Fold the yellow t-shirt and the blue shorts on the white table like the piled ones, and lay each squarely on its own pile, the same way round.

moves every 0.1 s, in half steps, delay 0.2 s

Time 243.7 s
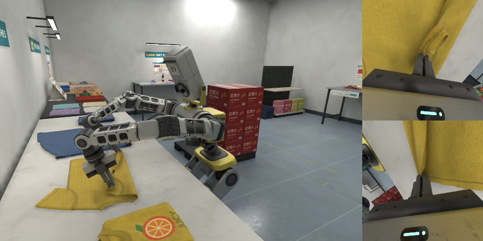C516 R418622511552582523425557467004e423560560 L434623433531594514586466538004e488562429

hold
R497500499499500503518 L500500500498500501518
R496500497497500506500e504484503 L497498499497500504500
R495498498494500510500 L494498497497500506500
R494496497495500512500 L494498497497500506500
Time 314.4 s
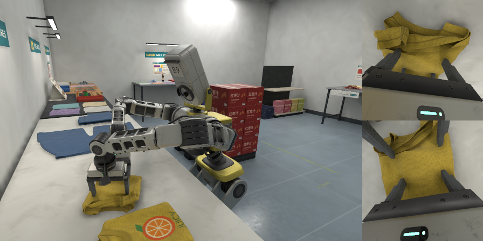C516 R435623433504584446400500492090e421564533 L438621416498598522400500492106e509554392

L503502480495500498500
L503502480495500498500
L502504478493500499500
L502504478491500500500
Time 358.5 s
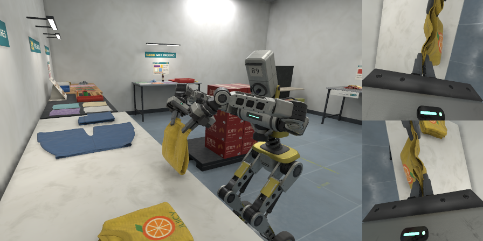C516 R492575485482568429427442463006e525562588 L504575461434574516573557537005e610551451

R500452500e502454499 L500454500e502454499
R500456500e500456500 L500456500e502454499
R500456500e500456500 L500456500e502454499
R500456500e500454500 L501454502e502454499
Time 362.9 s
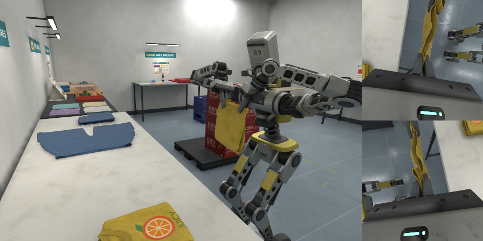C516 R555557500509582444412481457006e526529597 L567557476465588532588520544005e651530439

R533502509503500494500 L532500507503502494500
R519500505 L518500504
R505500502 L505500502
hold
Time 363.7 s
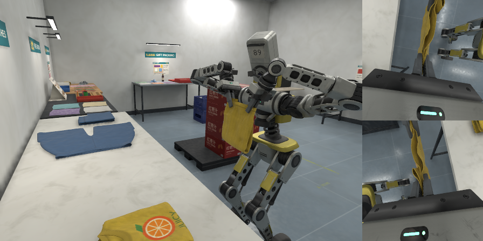C516 R563557502513583446411486457006e527528596 L575557478470589534589514543005e656532438

B501500501
B503500506
B507500515
B512500526
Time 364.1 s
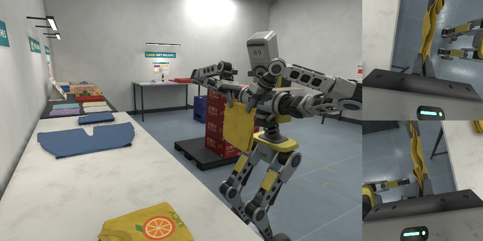C516 R563557502513583446411486457006e527528596 L575557478470589534589514543005e656532438

L501500497 B518501535
R501500497 B522501544
B526501552
L502500499500498500500 B529501560
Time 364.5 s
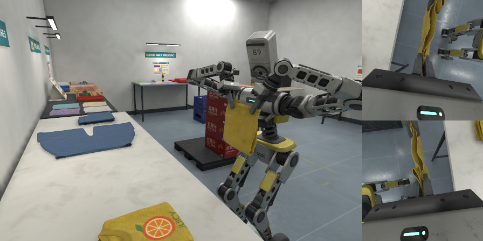C516 R563557494518583447415486450006e520528586 L577557470467589531585514551005e661532438

B532502566
B535503571
B537503575
B538503579
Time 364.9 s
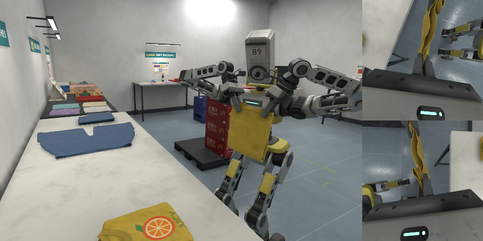C516 R566557475527583451426486435006e508528559 L585557454461589524574514566005e672533438

R501500502500498500500 B539503581
R503500501 B540503581
B540503581
B539503580
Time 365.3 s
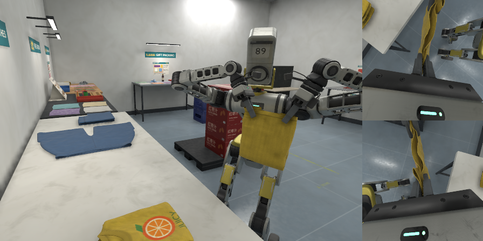C516 R576557452538583459444486419006e499528521 L598557436457589514556514582005e687533442

B537502577
B535502572
B533502567
B530502561
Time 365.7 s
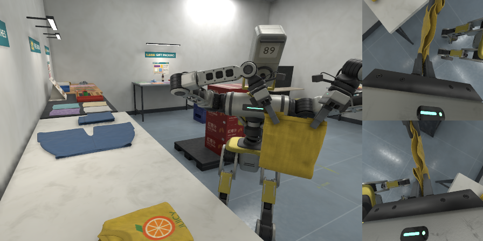C516 R590557432547583470464486408006e499528480 L615557422455589504535514593005e700533448

B527501554
R498498501 B523501547
B518501538
B513501529
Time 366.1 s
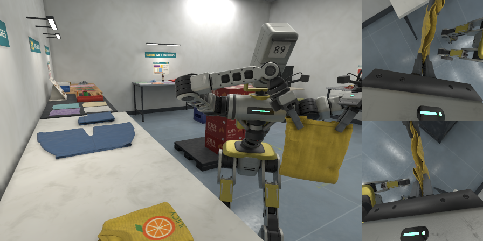C516 R602557421551583478480486403006e506528450 L629557415455589496520514597005e709533456

L498498501 B509500519
R498500501 B505500509
L497500499 B504500497
R498500501 B507500484
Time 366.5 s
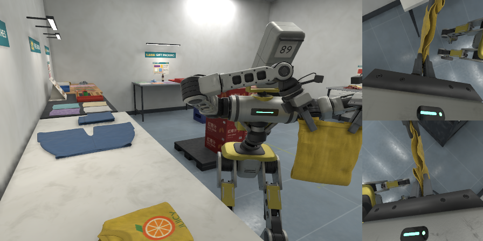C516 R609557416553583482489486402006e511528435 L637557412455589492511514598005e714533460

B514499470
R496500497500502500500 B522499457
L496500497 B528499446
B533498437
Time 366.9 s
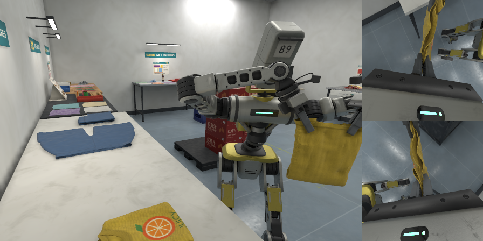C516 R605557412552583480485486402006e508528436 L632557408455589494515514598005e711532452

B536498430
R497500499 L497500499500502500500 B537497426
B537497425
R498500501 B536497427
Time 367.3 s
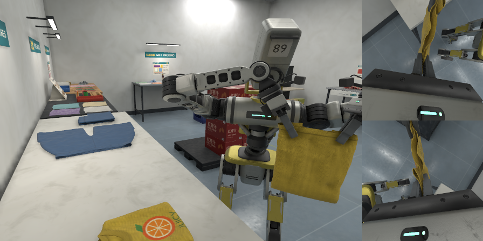C516 R582557397546583469464486408006e494528440 L608557386455589504535514593005e697532418

B534498432
B530499439
B526499449
B520499461
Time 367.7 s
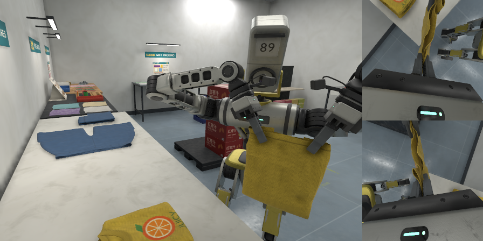C516 R559557388540583461447486416006e479528448 L582557373456589513553514584005e672532383

L503500501 B513499474
R503498501 B505500488
R505498502 L505498502
B500500499
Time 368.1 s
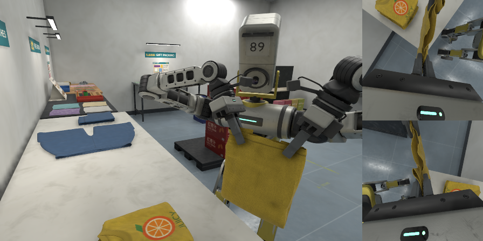C516 R542557384534583456437486424006e471528454 L564557366458589518563514576005e655532365

B502500497
B503500495
B504500493
R500500500 B504500492
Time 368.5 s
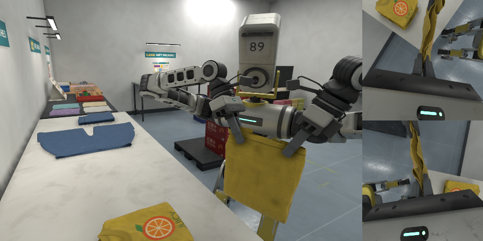C516 R542557384534583456436486424006e471528454 L563557366458589518564514576005e654532364

B505500491
B506500489
B506500488
B506500487
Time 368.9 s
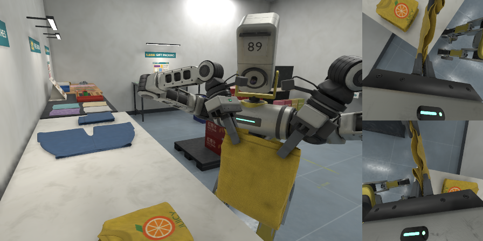C516 R539557384533583455434486426006e470528456 L560557365459589519565514574005e651532361

L500500500 B507500486
B508500485
B508500484
B508500484
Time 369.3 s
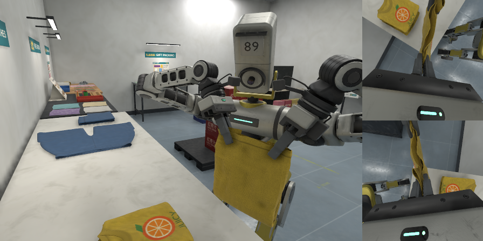C516 R534557383531583454431486429006e468528458 L554557364460589521568514572005e645532356

B508500483
B509500483
B509500482
B509500482
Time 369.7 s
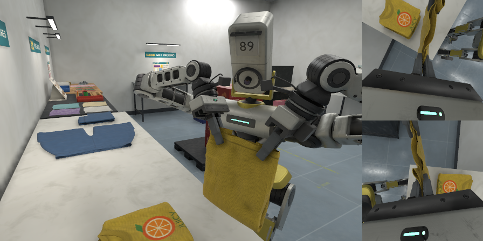C516 R528557383529583452428486432006e465528460 L547557363461589523572514568005e637532350

B509499482
B509499483
B509500483
B508500483
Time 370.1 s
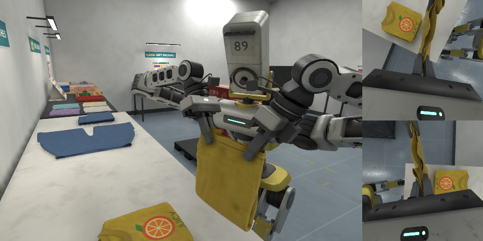C516 R521557383526583451424486436006e462528464 L538557362462589525575514564005e628532345

B508500483
B508500484
B508500485
B507500486
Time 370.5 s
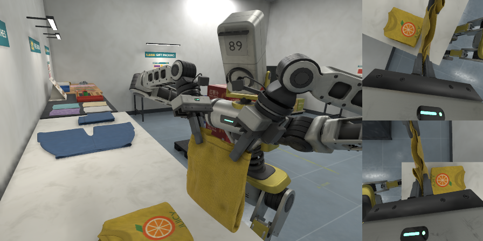C516 R514557383523583450421486440006e460528467 L531557361463589527579514560005e619532339

B507500487
B506500488
B505500489
B505500491
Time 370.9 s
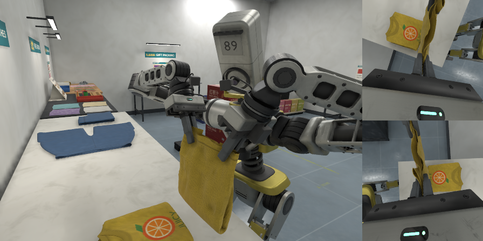C516 R509557383521583449419486443006e458528470 L524557361464589529581514557005e612532335

B504500492
B503500493
B503500494
hold
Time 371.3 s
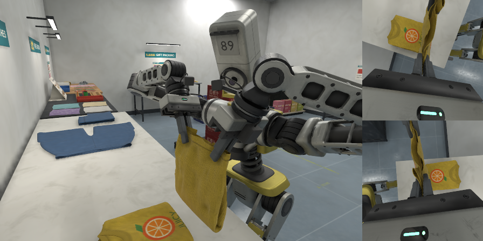C516 R505557384520583448417486446006e457528471 L520557361465589530583514555005e607532333

B501500498
hold
hold
hold
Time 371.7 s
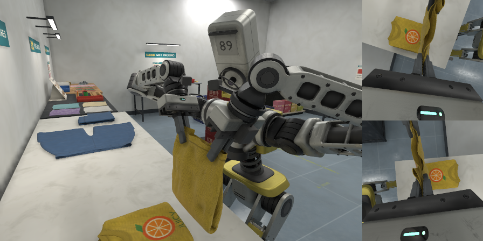C516 R504557384519583448417486446006e457528472 L519557361466589530583514554005e605532332

hold
hold
hold
hold
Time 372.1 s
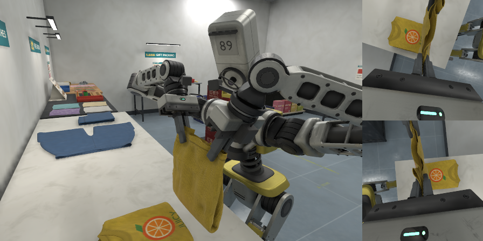C516 R504557384519583448417486446006e457528472 L519557361466589530583514554005e605532332

hold
hold
hold
hold
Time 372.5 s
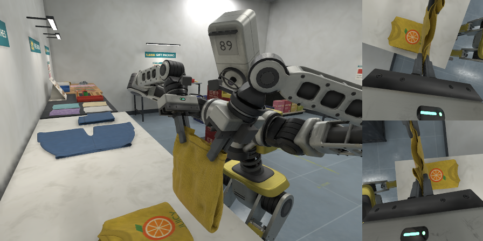C516 R504557384519583448417486446006e457528472 L519557361466589530583514554005e605532332

hold
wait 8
R492502507501502497500 L491502505501502497500
R484504512503504496500 L482504508503504496500
R478506515503506494500 L475506512503506496500
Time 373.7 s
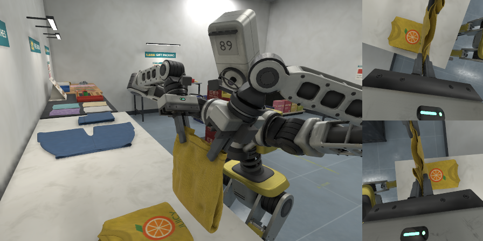C516 R504557384520583448417486447006e457528472 L519557361466589530583514554005e605532332

R480508514503506494500 L476506511504506495500
R480512514503506494500 L477508508503506494500
R481514511505506493500 L476512507503506494500
R481516506505506493500 L477516504503506494500
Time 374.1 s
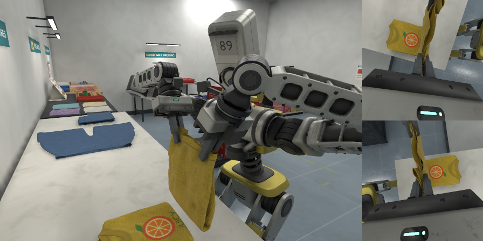C516 R500558387521583449414490449006e455530476 L514558363469589533585510551005e599530331

R484520500505506493500 L479518500503506494500
R486528496503504494500 L483524498505504493500
R485532494503502494500 L485528494505502493500
R484530493503502494500 L487530493503502494500
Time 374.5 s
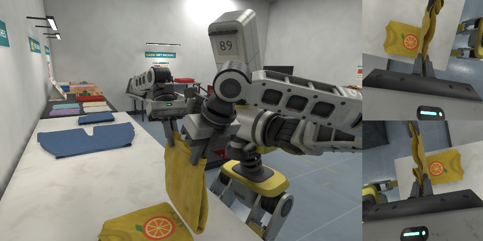C516 R496563388524584451412498453006e453534478 L509562364476590537588504547005e592529331

R483524491505500493500 L486528492503500494500
R477516488505500493500 L480522488503500494500
R471510484505500493500 L473514485503500494500
R465506483504500491500 L465508483505500493500e457490506
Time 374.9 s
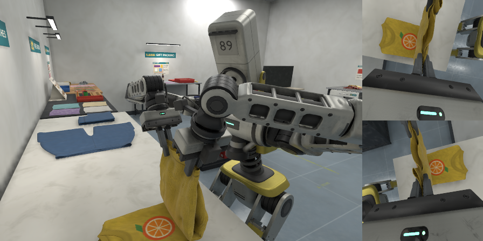C516 R493568387527584453412502453006e452538478 L506567363481590539588499547005e587530330

R461504480504500491500 L461506480504500491500
R460506479504500491500 L459506480502500492500
R460508479505500493500 L459508480503500494500
R461510480503502494500 L460510479503500494500
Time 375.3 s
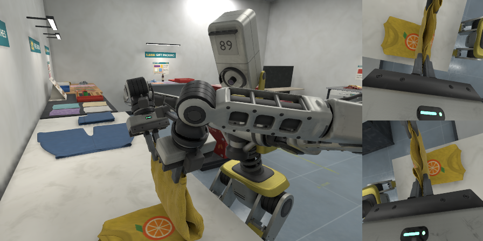C516 R486570383533583456412510453006e451542475 L499570359486590542588492546005e578529331

R464514481503502494500 L464514481503500494500
R465520483503500494500 L465518483503500494500
R467522482503500494500 L465522483
R468526484503500494500 L467526482503500496500
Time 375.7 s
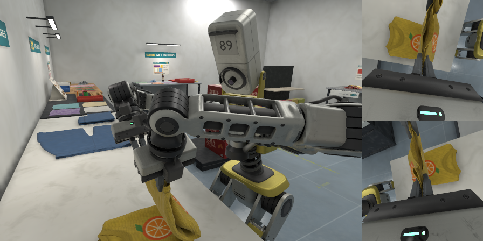C516 R476573378538583458413517454006e452545471 L490572354491589545588486546005e568530333

R469526485503500494500 L470526483502500495500
R472528486503500494500 L472528486502500495500
R473528485503502494500 L472528486503500496500
R476530486504502495500 L474530487
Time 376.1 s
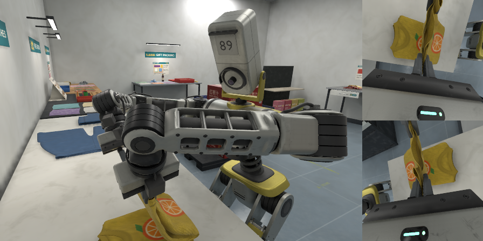C516 R470578375542582460414521454006e452549467 L484577351494588546587482546005e558533335

R477530488503500496500 L477530488501500497500
R478530489503500496500 L478530489501500497500
R481530490503500496500 L480532488501500497500
R483530491503500496500 L482532489
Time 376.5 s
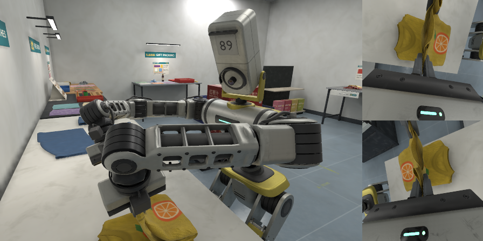C516 R464585372545581462415526455006e454552463 L477584348496588547587479546005e551538338

R486530492503500496500 L484530493501500497500
R485528494 L487528493
R487528493501500497500 L490528494
R490528494 L491528496
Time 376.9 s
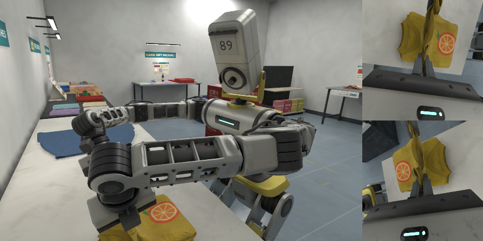C516 R461591370547580464416529455006e455555459 L473591346498588548586477545005e544542341

R493526495501500497500 L491526496502500499500
R494522497501502497500 L491524496
R494522497 L494522497
R494522497502500499500 L496522497499500498500
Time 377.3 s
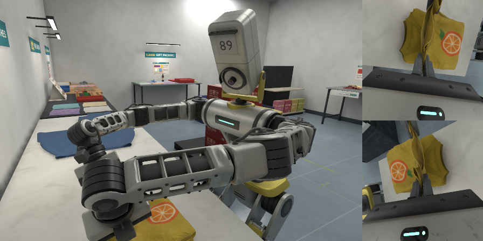C516 R459596369548580464416531455006e456558457 L472596345498587549586477545005e541546342

R496518497 L496518497
R497510499 L497512499
hold
L500500500
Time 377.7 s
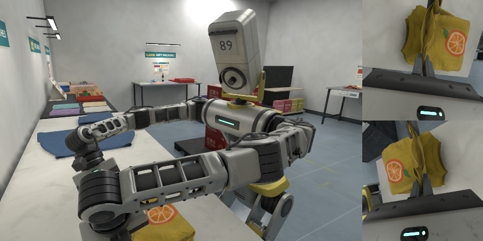C516 R458601369549580465416532456006e457561455 L470601344499587549586476545005e538549344

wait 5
R497504499 L497502499
R494508497 L494506497
R493510495501500497500 L491510496501500502500
R491510496 L491512496499500503500
